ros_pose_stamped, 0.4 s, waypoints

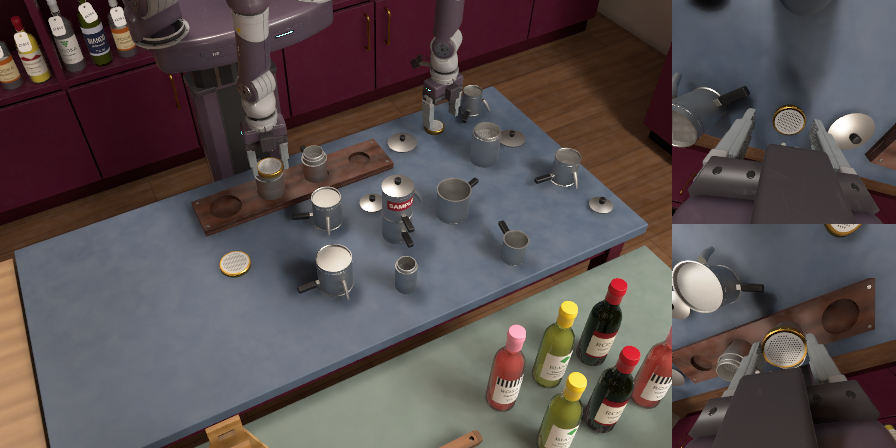R 325 -63 948, 1 0 -100, -17 -98 0, 61. L 271 436 861, 0 0 -100, 17 -99 0, 78. Base. Camera 1461 -380 1972, -63 26 -73, 43 90 -5
right_pose: {position: {x: 0.3249, y: -0.0626, z: 0.9483}, orientation: {x: -0.996, y: 0.087, z: -0.003, w: 0.001}}
right_gripper: {position: 0.0608}
left_pose: {position: {x: 0.2705, y: 0.4362, z: 0.8615}, orientation: {x: 0.996, y: 0.086, z: 0.001, w: 0.000}}
left_gripper: {position: 0.0781}
base: {forward: 0.0000, left: 0.0000, turn_left: 0.000}

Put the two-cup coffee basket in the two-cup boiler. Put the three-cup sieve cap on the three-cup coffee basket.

right_pose: {position: {x: 0.3043, y: -0.0600, z: 0.9438}, orientation: {x: -0.996, y: 0.087, z: -0.003, w: 0.002}}
right_gripper: {position: 0.0511}
left_pose: {position: {x: 0.2705, y: 0.4363, z: 0.8614}, orientation: {x: 0.996, y: 0.086, z: 0.002, w: 0.001}}
